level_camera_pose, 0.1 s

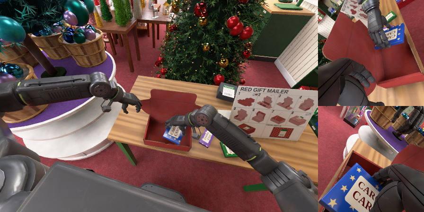R 82 557 280, -4 100 -4, -90 -2 43, 81, tips 12 -11 103, 18 86 105, 3 85 106, -11 85 103, -23 84 88. L -129 465 336, -10 100 1, -95 -9 -30, 37, tips 13 -15 105, 18 -64 105, 3 -64 105, -10 -65 102, -23 -67 92. Base. Head 15 52. Camera 683, 0 78 62, 100 0 0
R521639320496600496410498543081t500500500i500500500m500500500r500500500l500500500 L468616334490600501405491470037t500500500i500500500m500500500r500500500l500500500 B500500500 E500500

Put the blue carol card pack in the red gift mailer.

R512642320497600498405497530069t500546501i499476503m500484500r500493501 Lt500501499l500499500
